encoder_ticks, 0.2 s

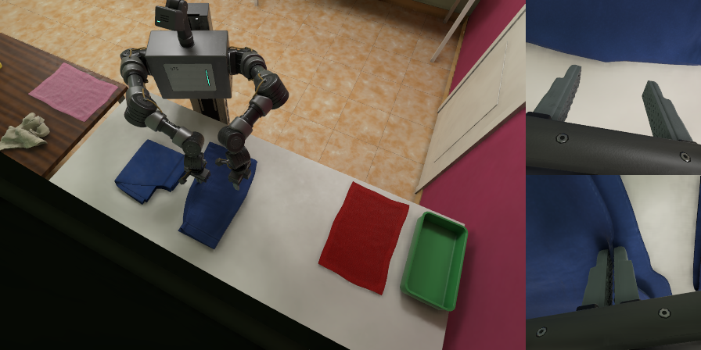R joints 106 -14 -124 70 -63 29 22, 541 25 17, -4 -8 -100, -46 -88 9, 5. L joints 118 20 -124 80 -71 30 -150, 606 233 137, 0 0 -100, -89 46 0, 65. Torso joints 624. Base. Camera 1158 308 1272, -45 2 -89, 2 100 1
3250,1886,632,2842,1329,2377,2299,5,3388,2270,633,2958,1246,2389,345,65,624,0,0,2048

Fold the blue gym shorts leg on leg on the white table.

3248,1880,629,2833,1329,2380,2297,7,3388,2270,633,2957,1246,2390,344,65,624,0,0,2048
